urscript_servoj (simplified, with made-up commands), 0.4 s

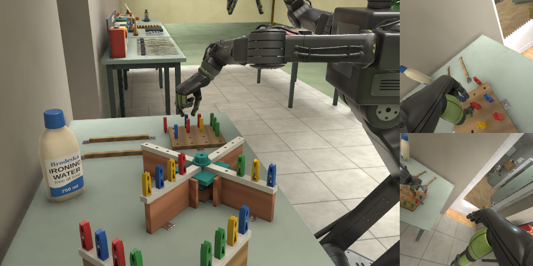R joints 103 80 -50 114 -86 107 -147, 353 -382 383, 0 0 -100, 100 0 0, 96, tips 15 -12 123, 21 106 124, 4 106 125, -13 107 122, -28 104 102. L joints 90 2 -101 77 55 -79 95, 563 -57 83, 1 -1 -100, -98 -22 -1, 10, tips 15 -29 124, 15 -65 125, 7 -43 74, -10 -40 66, -21 -39 60. Torso joints 426. Base. Camera 506 1062 464, 1 -93 -38, -100 -1 0
right: servoj([1.8047, 1.4049, -0.8654, 1.9913, -1.5072, 1.8717, -2.5703])
right: rq_move(0)
right: set_thumb([0.015, -0.012, 0.123])
right: set_index([0.021, 0.106, 0.124])
right: set_middle([0.004, 0.106, 0.125])
right: set_ring([-0.013, 0.107, 0.122])
right: set_little([-0.028, 0.104, 0.102])
left: servoj([1.5787, 0.0339, -1.7678, 1.3402, 0.9560, -1.3835, 1.6563])
left: rq_move(229)
left: set_thumb([0.015, -0.029, 0.124])
left: set_index([0.015, -0.065, 0.125])
left: set_middle([0.007, -0.043, 0.074])
left: set_ring([-0.010, -0.040, 0.066])
left: set_little([-0.021, -0.039, 0.060])
set_torso([0.426])
set_base([0.000, 0.000, 0.0000])

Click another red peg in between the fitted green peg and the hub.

right: servoj([1.8021, 1.4078, -0.8666, 1.9919, -1.5075, 1.8682, -2.5714])
left: servoj([1.5563, 0.0221, -1.8073, 1.3222, 0.9410, -1.3469, 1.6822])
left: rq_move(228)
left: set_thumb([0.015, -0.028, 0.125])
left: set_index([0.015, -0.064, 0.125])
left: set_middle([0.006, -0.044, 0.074])
set_base([0.000, 0.000, 0.0002])
